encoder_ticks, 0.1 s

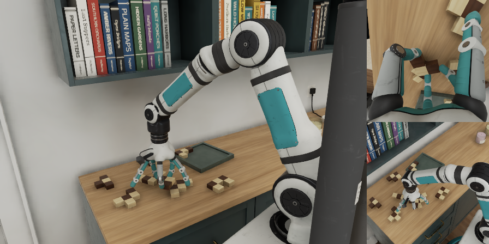R joints -7 16 112 1 52 48, 534 65 65, 0 1 -100, 75 -66 -1, 57, tips 0 -36 146, 100 -32 140, 21 29 146, -23 31 147, -89 -29 145. Torso joints 616. Base. Camera -170 560 564, 72 -62 -32, -66 -75 -4
1964,2227,3320,2056,2645,2596,57,0,-36,146,100,-32,140,21,29,146,-23,31,147,-89,-29,145,616,0,0,2048

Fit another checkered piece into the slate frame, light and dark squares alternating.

2043,2263,3269,2049,2659,2413,43,0,-28,144,100,-32,141,18,26,145,-17,23,144,-89,-29,145,616,0,0,2048
